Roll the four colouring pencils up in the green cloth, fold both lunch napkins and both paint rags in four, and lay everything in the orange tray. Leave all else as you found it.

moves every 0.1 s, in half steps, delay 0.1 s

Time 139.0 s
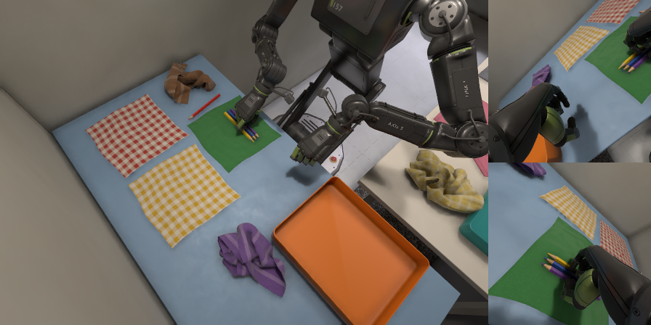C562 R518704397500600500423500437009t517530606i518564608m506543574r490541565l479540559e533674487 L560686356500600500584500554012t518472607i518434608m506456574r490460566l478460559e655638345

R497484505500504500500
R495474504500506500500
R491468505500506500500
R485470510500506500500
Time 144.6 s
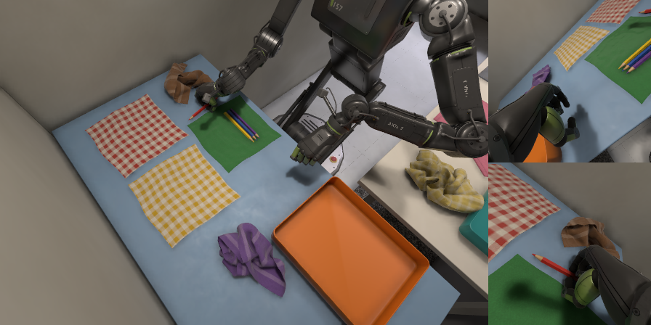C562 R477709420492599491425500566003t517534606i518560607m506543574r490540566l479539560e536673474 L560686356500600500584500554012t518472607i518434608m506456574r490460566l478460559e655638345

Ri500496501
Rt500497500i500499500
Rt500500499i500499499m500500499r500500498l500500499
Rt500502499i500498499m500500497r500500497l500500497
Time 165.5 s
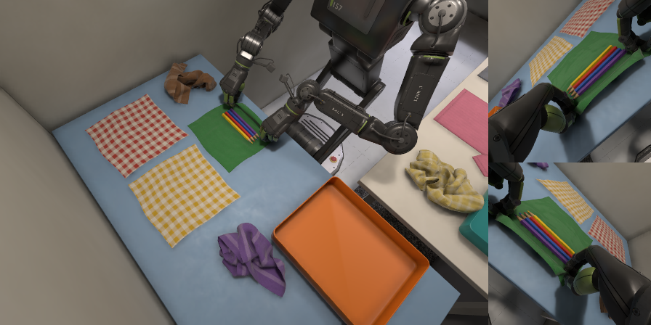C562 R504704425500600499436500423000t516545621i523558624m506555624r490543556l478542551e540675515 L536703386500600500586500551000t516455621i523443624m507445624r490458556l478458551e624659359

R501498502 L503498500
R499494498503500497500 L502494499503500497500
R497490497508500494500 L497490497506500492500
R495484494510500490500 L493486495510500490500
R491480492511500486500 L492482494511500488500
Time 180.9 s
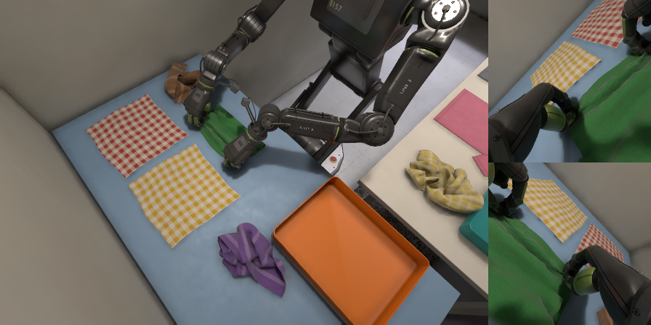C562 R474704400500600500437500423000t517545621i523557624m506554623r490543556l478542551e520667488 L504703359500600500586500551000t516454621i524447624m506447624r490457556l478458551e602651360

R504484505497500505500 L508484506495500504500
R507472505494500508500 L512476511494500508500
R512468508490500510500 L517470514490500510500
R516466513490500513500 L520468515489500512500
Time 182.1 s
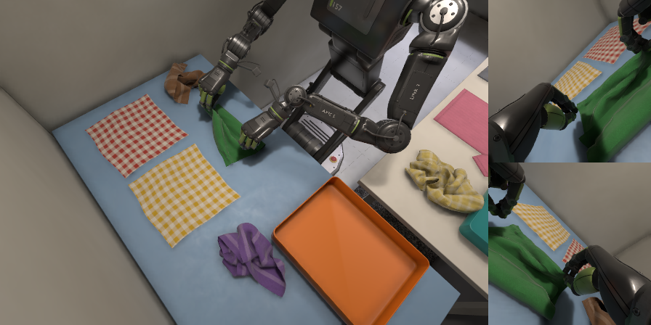C562 R483690408477595480440470426000t517545621i523556624m506554623r490543556l478542551e529672506 L515689368477595480583530547000t516455623i524448626m507449625r491460564l479461558e616655358

R502500499m500497499 Lr499499498l500499498
L500500500501500502500t499498499l500499499
hold
Lt500499499i499503499r500500501
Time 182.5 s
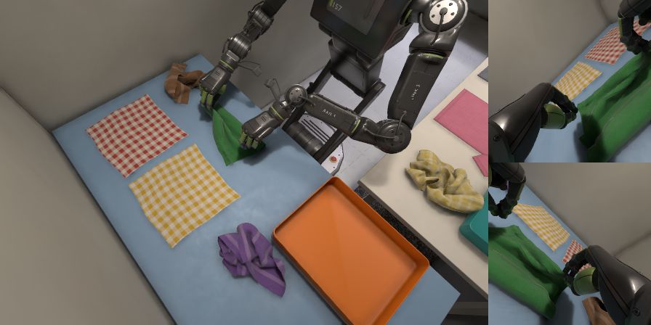C562 R483690408477595480440470426000t517545621i523556624m506554623r490543556l478542551e529672506 L514689368476595480582530548000t516456624i524448626m506449626r490459561l479461556e617656358

Lm499502499
hold
Lt500498499r500499499
L499500498502500499500t500502500i500500499m500498500r500499500
L495502497503502495500t500511501i501491501m501489501r500500502l500500502
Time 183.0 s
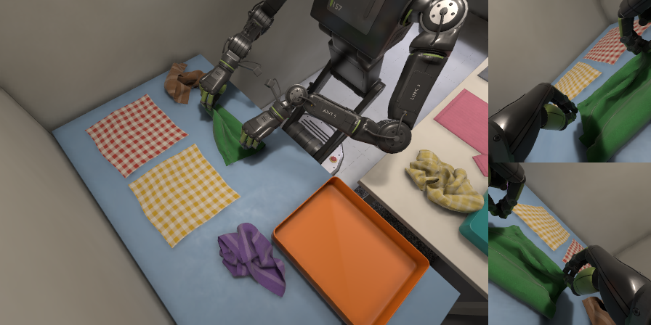C562 R483690408477595480440470426000t517545621i523556624m506554623r490543556l478542551e529672506 L515689369476595480582530548000t516456623i524448626m506450625r490459562l479460556e617656358

L488506495506504492500t500518501i501484501m500484501l500500503
L482510491508504491500t500516501i500486500m500485500r500500502
L481510490508504488500t499509500i499492499m500492499r500500502l500500502
L482510491508504488500
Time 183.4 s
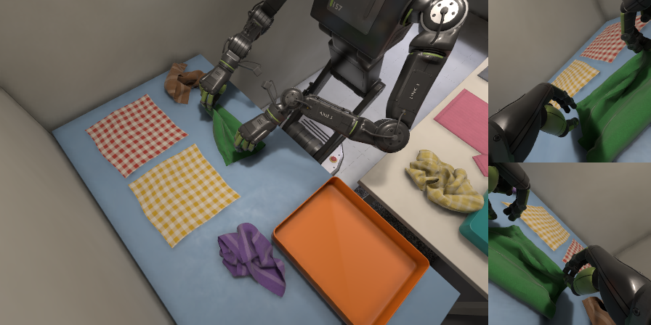C562 R483690408477595480440470426000t517545621i523556624m506554623r490543556l478542551e529672506 L512691367481597485585524547022t516471624i525435627m506435626r490459564l479461558e614654358

L482510491508504488500
L484512490510504490500r500501501
L481510490510504490500
L482510491508504488500
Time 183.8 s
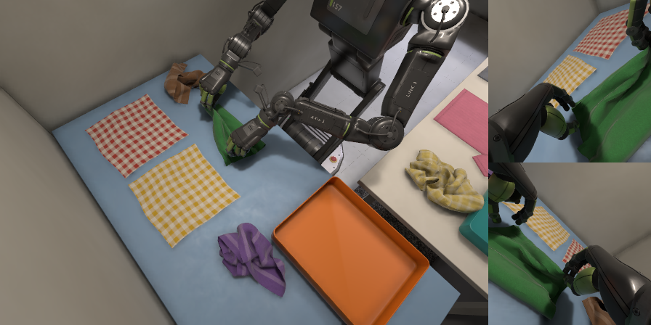C562 R483690408477595480440470426000t517545621i523556624m506554623r490543556l478542551e529672506 L508694365490599492588512546027t515474624i524432626m506432625r490460566l479461560e609652358

L485508491508504488500
L489510493510504490500
L492508496
L496508498502500499500
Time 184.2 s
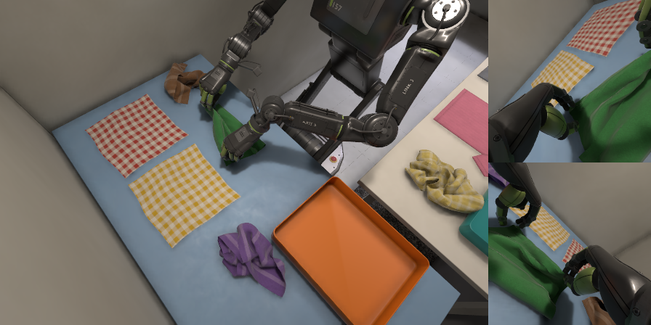C562 R483690408477595480440470426000t517545621i523556624m506554623r490543556l478542551e529672507 L505697364499600499590501543028t515475624i524432626m506432625r490460566l479461560e603649358

L499508498
L500510500
L503510500
L503510500
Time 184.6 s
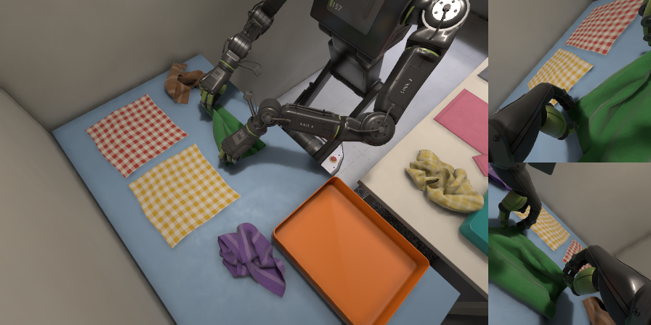C562 R483690408477595480440470426000t517545621i523556624m506554623r490543556l478542551e529672507 L503699363500600500590500543028t515475624i524432626m506432625r490460566l479461560e602649359

L503510500
L501510502
L501508502
L502506499
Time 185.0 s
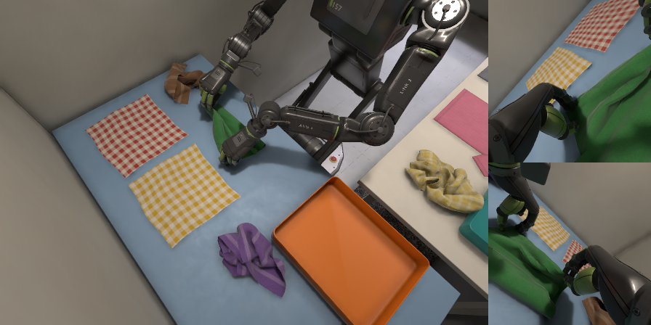C562 R483690408477595480440470426000t517545621i523556624m506554623r490543556l478542551e529672507 L504702363500600500590500543028t515475624i524432626m506432625r490460566l479461560e602650360

hold
L503502500
hold
Li499498500
Lt500498500i499500500m500502500
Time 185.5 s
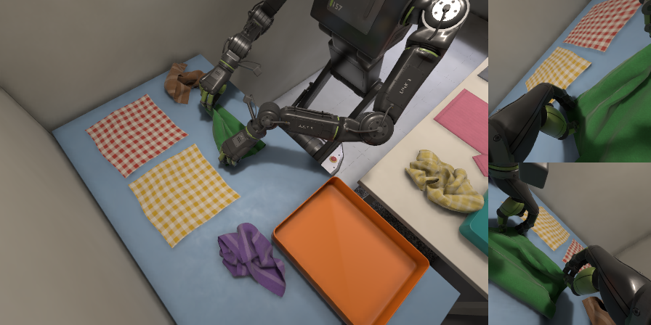C562 R483690408477595480440470426000t517545621i523556624m506554623r490543556l478542551e529672506 L503702363499600500590500543027t515475624i523432625m506432625r490460566l479461560e602650360

Lt501494499i500503499r500500499
L506502501t501488497i500506498m500505498r500500497l500500498
L507502502t502483495i499509498m500507497l501500497
L507500502m500506498r500500497
Lr500500497l501499498
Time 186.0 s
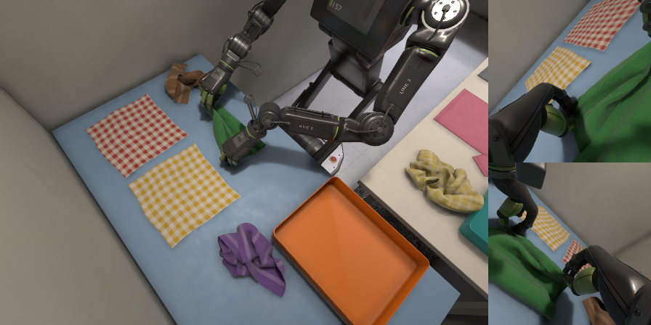C562 R483690408477595480440470426000t517545621i523556624m506554623r490543556l478542551e529672506 L504703363500600500590500543006t516460621i523440623m506439623r490460563l479461557e602651360

L504498502t500497500i500503500m500502500r500500497l500500498
L505498503t500498500i500503500m500502500r500500497l500500498
Lt500498500i500503500m500503500r500500497l500500498
L506498501t500497500i500503500m500503500l500499498
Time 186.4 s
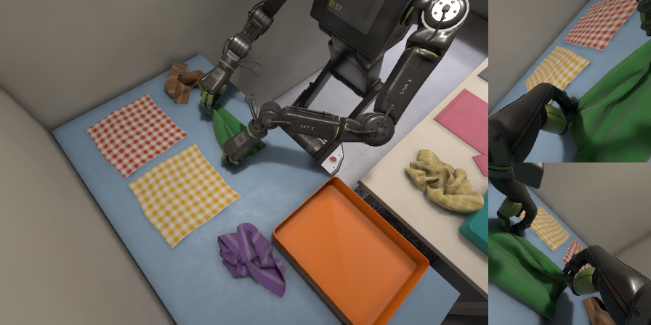C562 R483690408477595480440470426000t517545621i523556624m506554623r490543556l478542551e529672507 L505703364500600500590500543000t517456620i522444623m506442622r490460560l479460555e603651360

L506498501t500496499i500503499m500503499r500499498l500499498
L505500503t500496499i500504499m500503500l500499498
L505500503t500496499m500503500r500499498l500499498
Lt500496499i499504499r499499499
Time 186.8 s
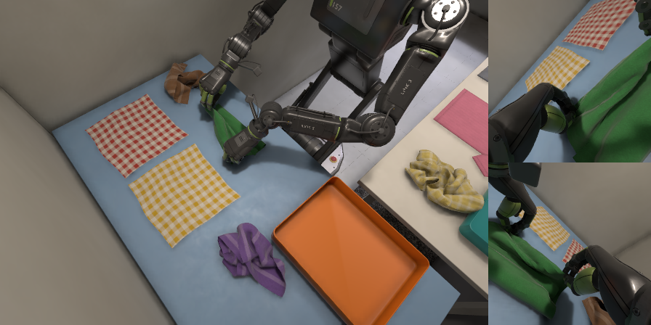C562 R483690408477595480440470426000t517545621i523556624m506554623r490543556l478542551e529672507 L505703364500600500590500543000t516455620i523445623m506445622r491459558l478459552e603651360

L506500501t499509504i501497502m500497503r500500504l501501503e501494494
Lt499506504i501500502m500500503r500501509l501503508
Lt499504503i501501501m500501502
Lt500498501i500503501m500504501
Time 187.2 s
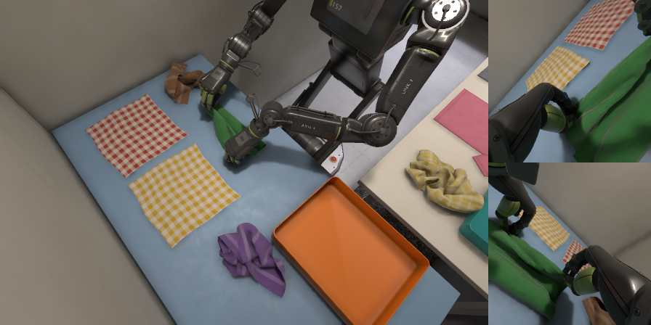C562 R483690408477595480440470426000t517545621i523556624m506554623r490543556l478542551e529672507 L506703364499600500590501543000t515460624i524445625m506445625r490460563l479461557e604650359

L503502500t500496500i500504500m500505500
Lt500495500i500505500m500505500
Lt500495500i500505499m500505500
Lt500494500i500505499
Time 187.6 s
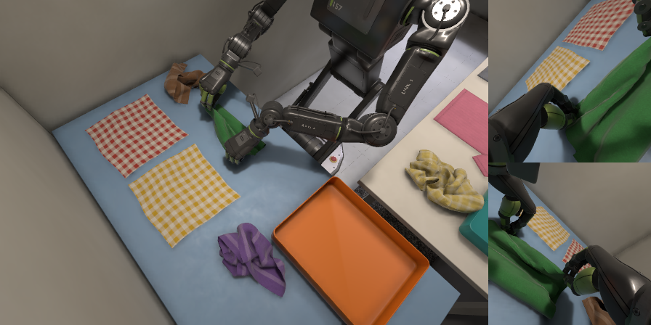C562 R483690408477595480440470426000t517545621i523556624m506554623r490543556l478542551e529672506 L506702364500600500590500543000t515458625i524449626m506450626r490460566l479461559e604650359

Lt500494498i499504499m500503499
Lt501487495i497508497m499507496r500499498l500499498
Lt502478492i496511496m499509495r500500497l501500497
Li497510496m499509495l501500497
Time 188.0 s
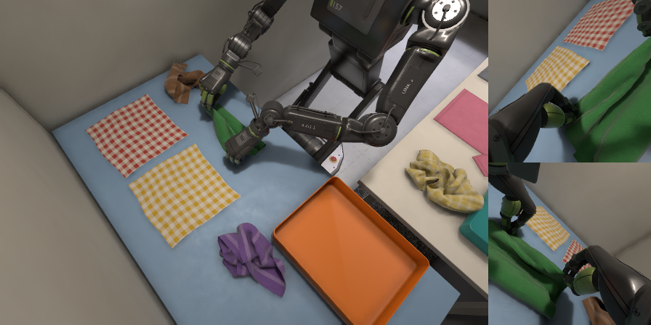C562 R483690408477595480440470426000t517545621i523556624m506554623r490543556l478542551e529672506 L506702364500600500590500543000t515458625i524452625m506453625r490460564l479461558e604650359

Lr500500497l501500497
Lr500500497
Lr500500497l500500498
Lr500500497l500500498
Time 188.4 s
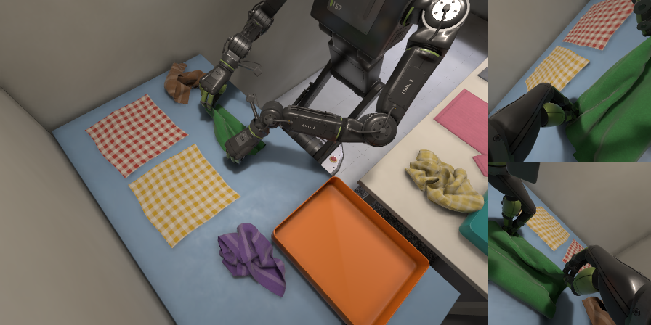C562 R483690408477595480440470426000t517545621i523556624m506554623r490543556l478542551e529672506 L506702364500600500590500543000t516456625i526452625m505454625r491460561l480461555e604650359

Ll500500498
L499502498r499499498l500499498
L496502495
L492502494r500499498l500499499
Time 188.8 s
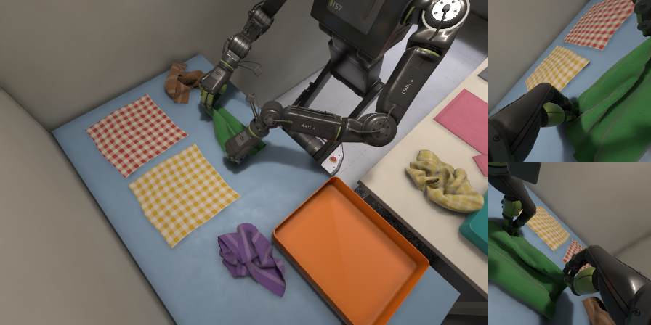C562 R483690408477595480440470426000t517545621i523556624m506554623r490543556l478542551e529672506 L506702364500600500590500543000t516456625i526452625m505454625r490460558l479460552e603650359

L491500492r500499499l500499499
L491500492
Lt501480492r500499499l500499499
Lr500499499
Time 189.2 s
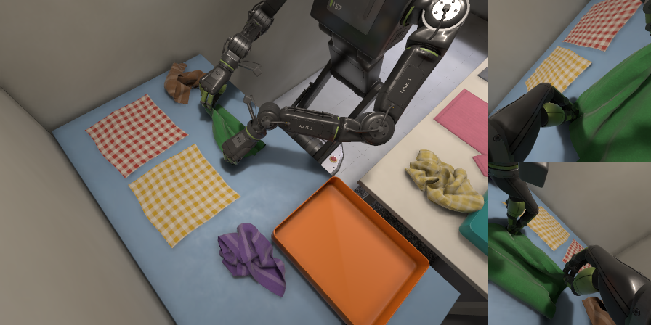C562 R483690408477595480440470426000t517545621i523556624m506554623r490543556l478542551e529672506 L503702363500600500590500543000t516455625i526453625m505454625r490459557l479459551e602649360

Lr500498499
hold
L501498502
L503488500
L503478500t501482493i496508497m500507496
L504478502t500495498i498500500m501497499r500502502l500500502
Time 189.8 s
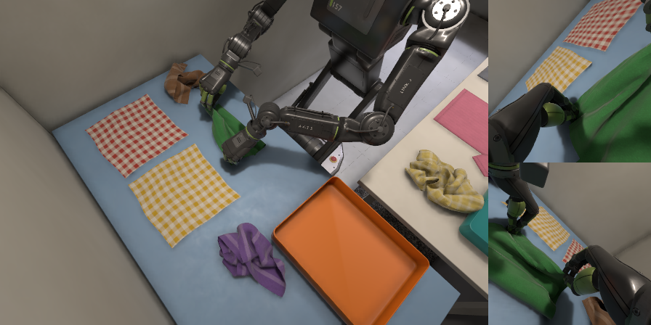C562 R483690408477595480440470426000t517545621i523556624m506554623r490543556l478542551e529672506 L504702363500600500590500543000t516455625i526452625m505454625r490457556l478459551e602649359

L505484503498498501500t499515500i500485501m501485501r500501503l501502507
L505488503t499523499i500477501m501476500r499501506l501502508
L508492504500498503500t500521500i499479500m500481501r500501505
L508492504498498504500t500515499i498486499m500486499r500501503l500501502
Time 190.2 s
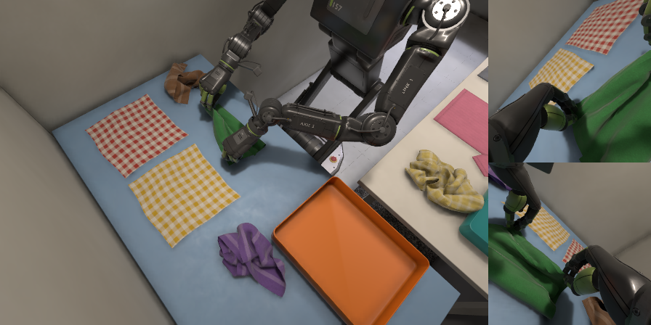C562 R483690408477595480440470426000t517545621i523556624m506554623r490543556l478542551e529672507 L504698363499600500590501544011t515466625i526440626m507439626r490458560l479460556e602649359

L508494504t500507500m500494500r500500502l500500501
L507494505498498501500r500500502l500500501
L508496504498496501500i500499500m500499500
L509498505r500500502
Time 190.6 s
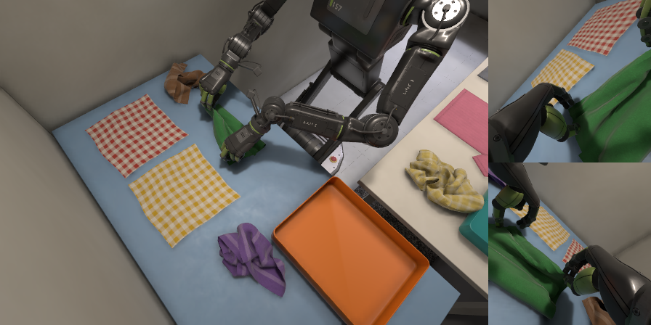C562 R483690408477595480440470426000t517545621i523556624m506554623r490543556l478542551e529672507 L505697364497600498589503546039t515480625i524426625m507426625r490459563l479461559e604650358

L509500505
L508502504r500501501
L507502502r500501501
L507504502
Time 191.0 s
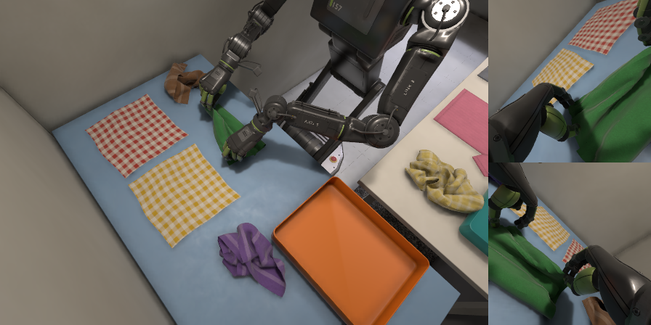C562 R483690408477595480440470426000t517545621i523556624m506554623r490543556l478542551e529672507 L507698365497600498588504547040t515481625i524426625m507426625r490459565l479461560e605650358

L507506502
L504508502
L503510503
L501510502
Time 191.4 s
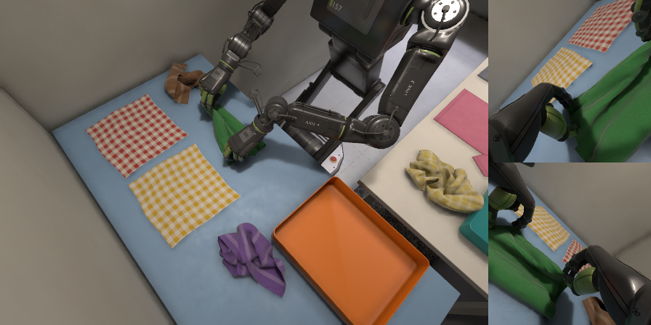C562 R483690408477595480440470426000t517545621i523556624m506554623r490543556l478542551e529672507 L508700365497600498588503547040t515481625i524426625m507426625r490460566l479461560e606651359

L503510500
L503510500
L501508502
L501504502
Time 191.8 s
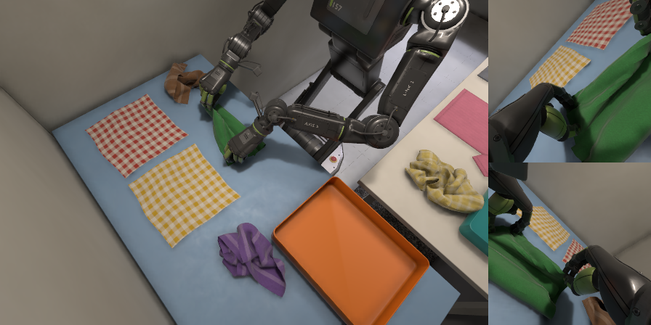C562 R483690408477595480440470426000t517545621i523556624m506554623r490543556l478542551e529672507 L508702365497600498588503547040t515481625i524426625m507426625r490460566l479461560e606652359

hold
hold
Lt501497500i500501500m500501500
Lt501490498i500504499m500504499r500500499l500500499
Lt501484497i499507499m499507498r500500497l501500497
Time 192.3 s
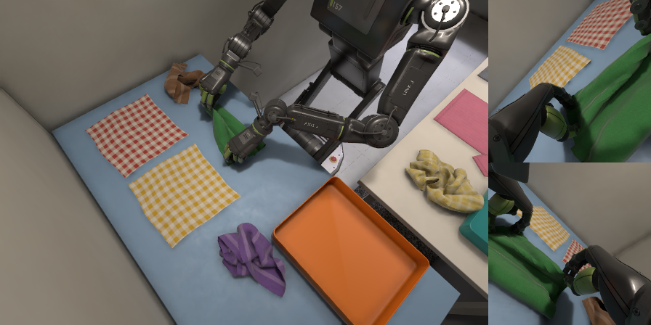C562 R483690408477595480440470426000t517545621i523556624m506554623r490543556l478542551e529672506 L508702365497600498588503547039t515481625i524427625m507426625r490460566l479461560e606652359

L503502500t501483496i499507499m499507498
Lt500506501i500498501m500498501r500500499l501500500
Lt499512503r500500502l500500502
Li501494501
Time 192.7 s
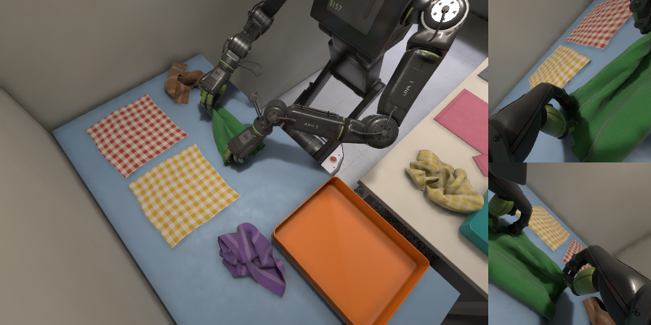C562 R483690408477595480440470426000t517545621i523556624m506554623r490543556l478542551e529672506 L508703365497600498588503547025t515470623i523431625m506431624r490460564l479461558e606652360

Lt500508501r500500502
Lt500507501i500499500l500500501
hold
L503498500t500506501i500501500
hold
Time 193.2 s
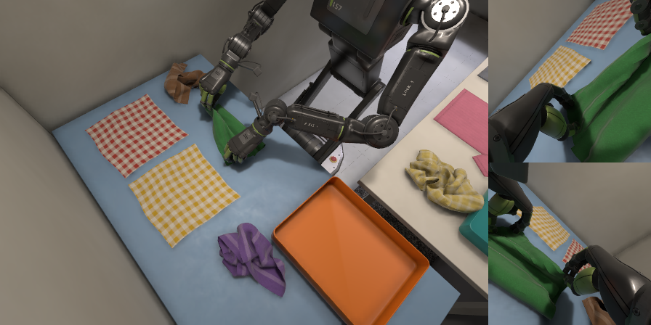C562 R483690408477595480440470426000t517545621i523556624m506554623r490543556l478542551e529672507 L508702365497600498588504547035t515478624i524427625m506428625r490460566l479461560e606652359

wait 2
Lt500502500
Lt500499499
L501502502t500491498i500503499m500503499r500500499l500500499
L501504502t501484497i499507499m500506499r500500497l500500497
Lt501481496i499508498m500507498l501500497
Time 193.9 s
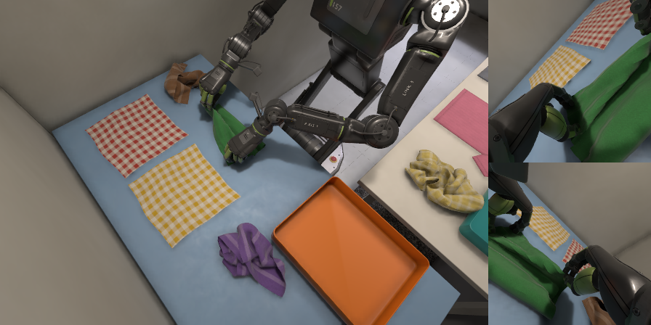C562 R483690408477595480440470426000t517545621i523556624m506554623r490543556l478542551e529672507 L508702365497600498588503547036t515479624i524429625m506429625r490460566l479461560e606652359

L502502499i499506499m500506498r500500497
Lt501491498i500505499m500505499r500500497l501499497
Lt500498500i500503500r500500497
Lt500498500i500503500m500503500r500500497l500500498
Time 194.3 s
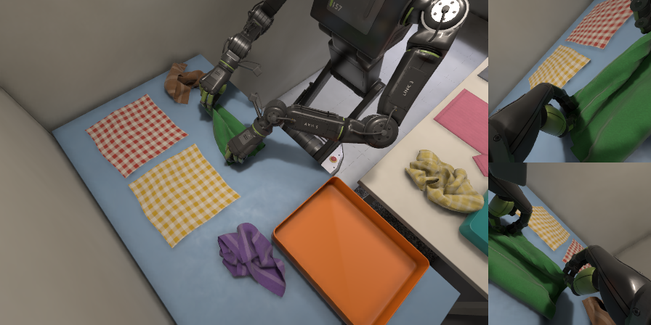C562 R483690408477595480440470426000t517545621i523556624m506554623r490543556l478542551e529672506 L508703365497600498588503547009t516461620i523437623m506437623r490460562l479461556e606652360

Lt500500501r500500497l500500498
Lt500499500i500502500m500502500l500500498
Li500502500r499499498l500499498
Lt500497500i500502500m500502500
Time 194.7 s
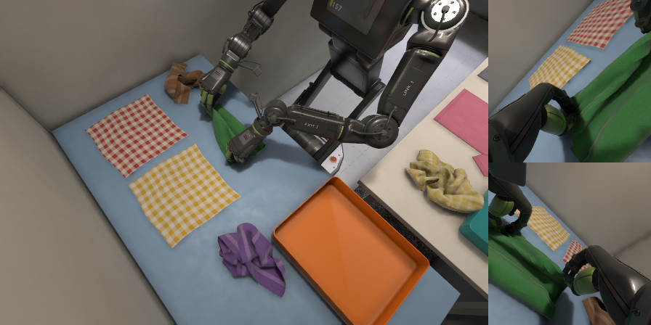C562 R483690408477595480440470426000t517545621i523556624m506554623r490543556l478542551e529672507 L508703365497600498588504547004t516459621i523441623m506440623r491460558l479460553e606652360

Lt500495499i500503500m500503500l500499499
Lt500494499i500504500m500504500r500499499l500499499
Li500504499m500504499
Lt500495498i499504499m500504499r500498499
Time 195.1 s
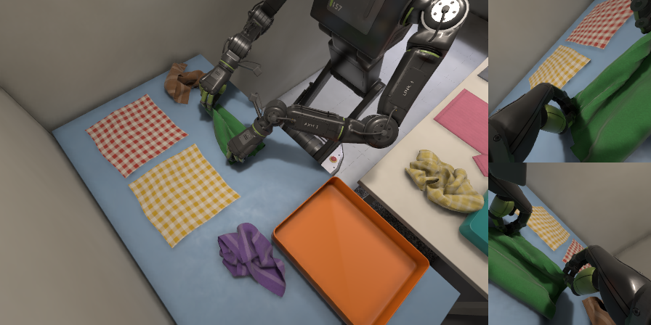C562 R483690408477595480440470426000t517545621i523556624m506554623r490543556l478542551e529672507 L508703365497600498588504547000t516456621i523443624m506444623r490459557l478459551e606652360

Li499505499
Lt500494498
Lm499503499
Li499505498
Lt501493497m500504499
Li499506498
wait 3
Lt501492497
hold
hold
L504494502497500503500
L508488504497498505500
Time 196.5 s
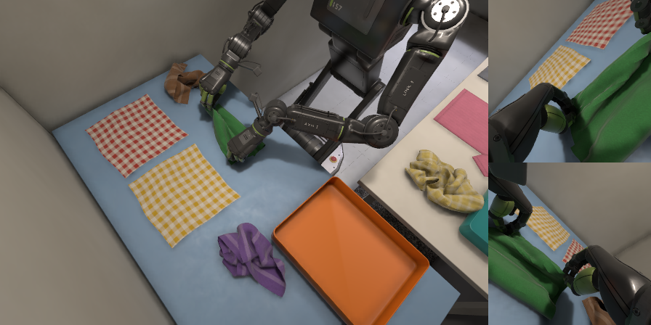C562 R483690408477595480440470426000t517545621i523556624m506554623r490543556l478542551e529672506 L508703365497600498588504547000t516456621i523444624m506446623r490458556l478458551e606652360

L509478505494496508500
R504496502 L512472505490496510500
R505496503498500501500 L515472509489498512500
R507496505 L519474510489498512500
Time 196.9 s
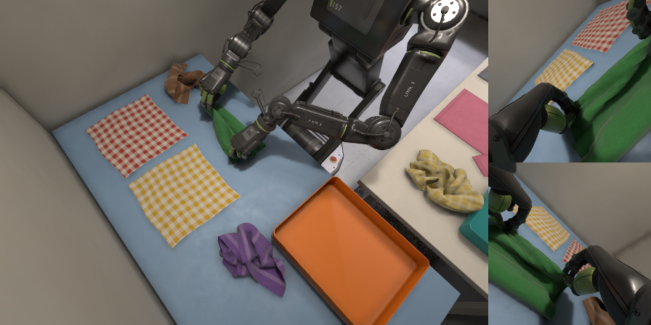C562 R483690408477595480440470426000t517545621i523556624m506554623r490543556l478542551e529672507 L509699366491599493587511548000t516456621i523444624m506446623r490458556l478458551e609654359

R507496505498500501500 L520478512490498513500
R507494505498500504500 L521478514489500514500
R511496507498500504500 L524482514487500513500
R514498511497500503500 L524484517489500512500
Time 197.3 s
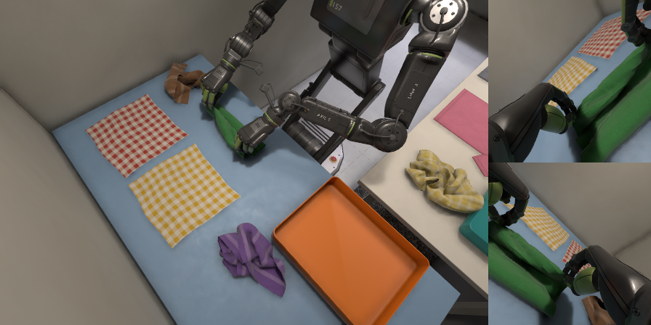C562 R484690409475594479441468426000t517545621i523556624m506554623r490543556l478542551e530673508 L513694368481597485585524547000t516456621i523444624m506446623r490458556l478458551e615656359

R517498514495500507500 L525488518490500513500
R520500518492500509500 L525492518490500513500
R522500518492500509500 L526498520489500512500e524510504
R524502519492500509500 L525500518489500512500
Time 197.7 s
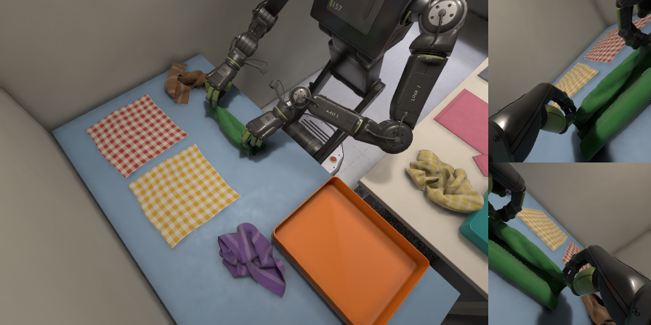C562 R488690412471592475442462428000t517545621i523556624m506554623r490543556l478542551e535674513 L518691371472593477582536545000t516456621i523444624m506446623r490458556l478458551e621659360

R524506519492500509500 L524502517490500510500
R524510519492500509500 L524506519492500509500
R524512519494500508500 L522508518492500509500
R522514518494500508500 L521510516494500508500
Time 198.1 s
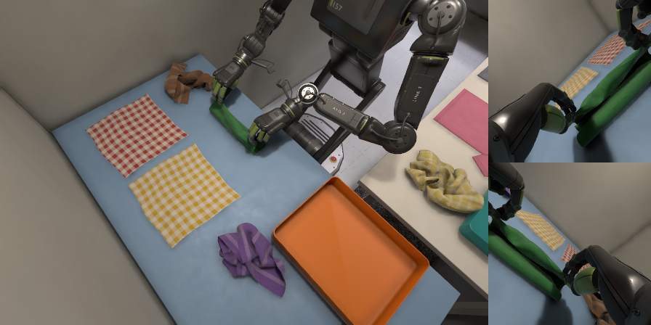C562 R492691416465589470445454430000t517545621i523556624m506554623r490543556l478542551e543675519 L523692375465589470578546542000t516456621i523444624m506446623r490458556l478458551e627662362

R521516516494500508500 L520514515494500508500
R518520516494500508500 L517514514494500508500
R517520514495500507500 L517516514495500507500
R517520514495500507500 L516516513494500505500
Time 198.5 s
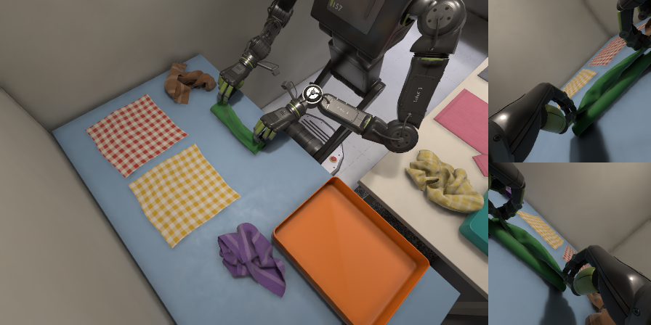C562 R496695419460585465448448432000t517545621i523556624m506554623r490543556l478542551e553675524 L527695378459585466575552539000t516456621i523444624m506446623r490458556l478458551e631665364

R514516511497500505500 L513512510495500504500
R511512507497500503500 L509506508498500504500
R505506503 L504502505
hold
